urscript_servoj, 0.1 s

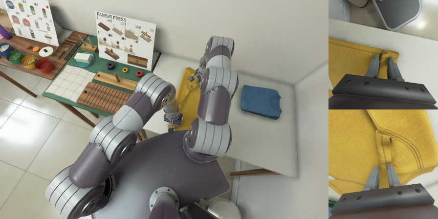R joints 34 69 16 68 -9 20 47, 464 -475 25, 7 -12 -99, 95 31 3, 26. L joints -59 73 0 93 35 13 -15, 257 -196 26, -8 -12 -99, 64 76 -15, 26. Torso joints 815. Base. Camera 0 -26 869, 40 -16 -90, -37 -93 0
servoj([0.5898, 1.2106, 0.2770, 1.1782, -0.1622, 0.3509, 0.8143]) # right
rq_move(184) # right
servoj([-1.0297, 1.2656, 0.0001, 1.6197, 0.6139, 0.2352, -0.2673]) # left
rq_move(185) # left
set_torso([0.815])
set_base([0.000, 0.000, 0.0000])

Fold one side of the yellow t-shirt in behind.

servoj([0.6000, 1.1909, 0.2968, 1.2014, -0.2341, 0.3581, 0.8674]) # right
servoj([-1.0264, 1.2523, 0.0418, 1.5873, 0.8051, 0.2601, -0.4550]) # left
set_base([0.000, 0.000, 0.0002])
